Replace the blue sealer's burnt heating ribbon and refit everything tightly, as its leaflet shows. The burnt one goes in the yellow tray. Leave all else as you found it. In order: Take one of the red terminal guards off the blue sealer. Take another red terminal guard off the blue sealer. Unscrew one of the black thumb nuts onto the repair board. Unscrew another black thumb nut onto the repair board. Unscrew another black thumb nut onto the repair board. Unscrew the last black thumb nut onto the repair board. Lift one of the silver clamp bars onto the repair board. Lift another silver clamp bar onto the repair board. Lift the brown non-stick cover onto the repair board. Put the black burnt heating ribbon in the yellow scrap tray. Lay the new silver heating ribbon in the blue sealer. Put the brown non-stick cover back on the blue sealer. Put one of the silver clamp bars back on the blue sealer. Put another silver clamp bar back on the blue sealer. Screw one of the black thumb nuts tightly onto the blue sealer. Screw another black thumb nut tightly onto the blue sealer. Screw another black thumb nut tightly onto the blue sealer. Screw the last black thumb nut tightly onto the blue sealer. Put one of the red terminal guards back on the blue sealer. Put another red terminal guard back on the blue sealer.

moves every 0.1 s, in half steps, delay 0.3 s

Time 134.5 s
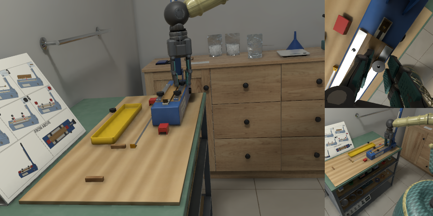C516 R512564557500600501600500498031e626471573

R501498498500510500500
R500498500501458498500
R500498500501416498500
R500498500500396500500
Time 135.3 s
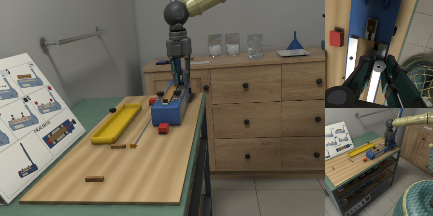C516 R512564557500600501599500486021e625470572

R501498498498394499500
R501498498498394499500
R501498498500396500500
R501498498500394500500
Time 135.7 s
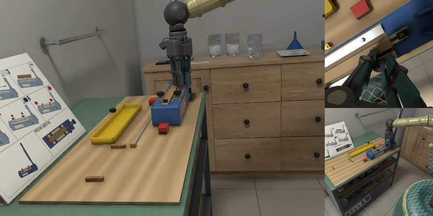C516 R512564557500600501577499563021e627478579

R501498498500396500500
R501498498500398500500
R501498498500400500500
R501498498500398500500
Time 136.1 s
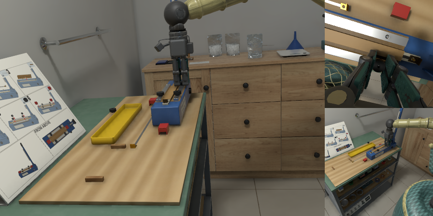C516 R512564557500600501497499600021e627488585

R500498500500398500500
R500498500500398500500
R500498500500398500500
R500498500500398500500
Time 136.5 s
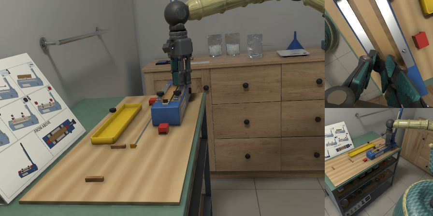C516 R512564557499600501428499569021e628494588

R500498500500400500500
R500498500500398500500
R500498500500398500500
R500498500500398500500
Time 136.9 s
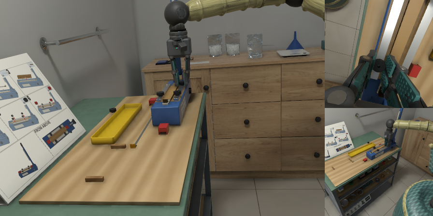C516 R512564557499600500400499498021e627499591

R500498500500400500500
R500498500500400500500
R498498499500400500500
R498498499500426500500
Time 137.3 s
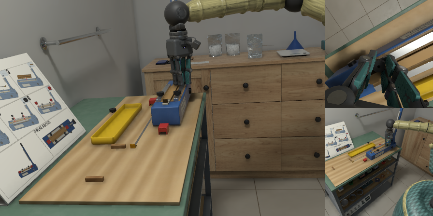C516 R512564557500600500430500429021e627503592

R498498499502468501500
R498498499502492501500
hold
R500500500500500500500
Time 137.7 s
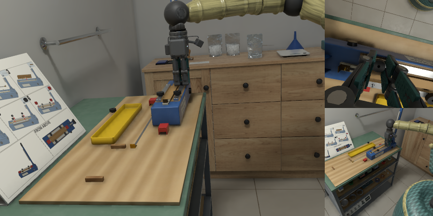C516 R512564557500600500484500401021e627506593

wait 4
R500500500500500500500
hold
hold
hold
R500498500500500500510
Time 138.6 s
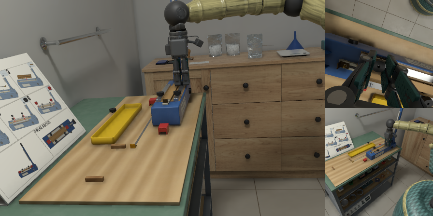C516 R512564557500600500486500401021e627506593

R500498500500506500500
R500498500500540500500
R498500499500580500500
R499500497501598498500
R501498498500600500500
R501498498500602500500
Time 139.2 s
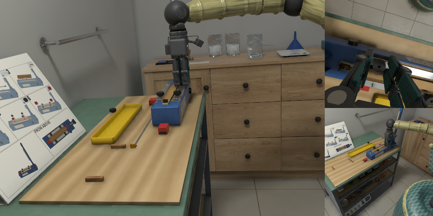C516 R512564557500600500473500404031e627505593

R500498500500602500500
R498498499500602500500
R501500498500600500500
R501498498500602500500e501484494
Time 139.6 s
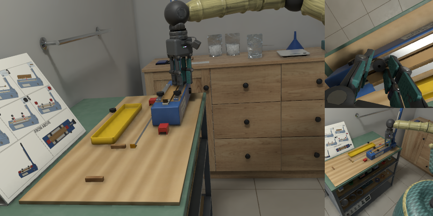C516 R512564557500600500409500458031e627499591

R501498498500602500500
R500500500500602500500
R500498500500602500500
R500498500500600500500
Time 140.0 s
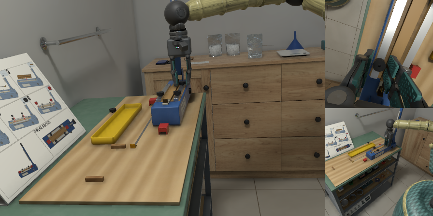C516 R512564557500600500406499533031e628495589

R501500498500602500500
R501500498500604500500
R498498499500606500500
R500498500500608500500
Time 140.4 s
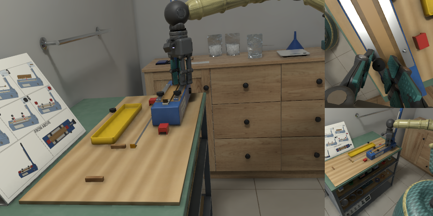C516 R512564557500600501456499590031e628489586

R501498498500606500500
R501498498500606500500
R498498499500606500500
R500500500501606498500
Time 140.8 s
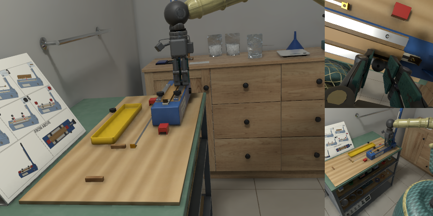C516 R512564557500600500526500597031e628483583

R500498500500606500500
R501498498500608500500
R501498498500610500500
R498500499500608500500
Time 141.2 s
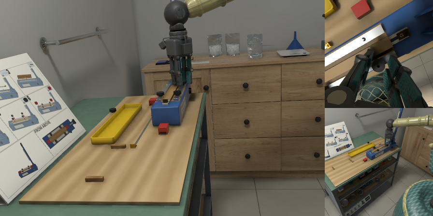C516 R512564557500600501588500548031e627476577

R500500500501604498481
R500498500501576498500
R501498498500534500500
R502498501500482500500
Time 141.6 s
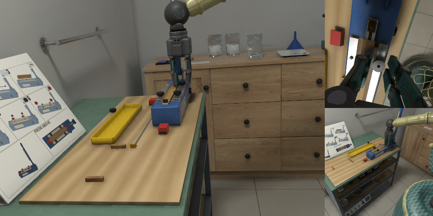C516 R512564557500600500591500458031e625465567

R502498501500434500500
R500498500502402501500
R500498500502392501500
R500498500500390500500
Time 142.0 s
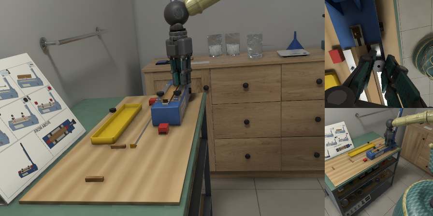C516 R512564557500600500582500443021e624464566

R500498500499390502500
R500498500499394502500
R502498501500394500500
R500498500500394500500
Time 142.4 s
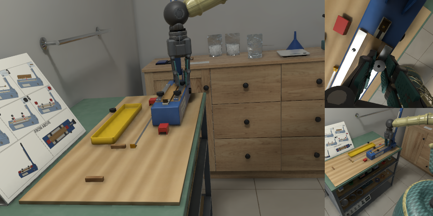C516 R512564557500600501598499517021e626472574

R500498500500394500500
R500498500500392500500
R502498501500394500500
R502498501500394500500
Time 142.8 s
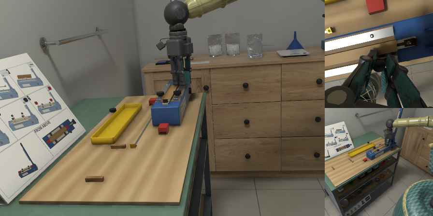C516 R512564557500600501546499589021e627483582

R500498500500396500500
R500498500500398500500
R500498500500398500500
R500498500500398500500
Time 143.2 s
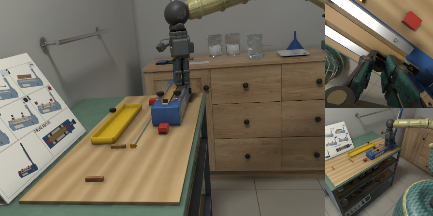C516 R512564557500600501467499594021e628489586

R500498500500398500500
R500498500500398500500
R502498501500398500500
R500498500500398500500
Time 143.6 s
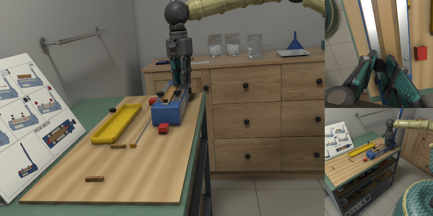C516 R512564557500600501410499544021e628495589

R500498500500398500500
R500498500500398500500
R500498500500398500500
R500498500500398500500
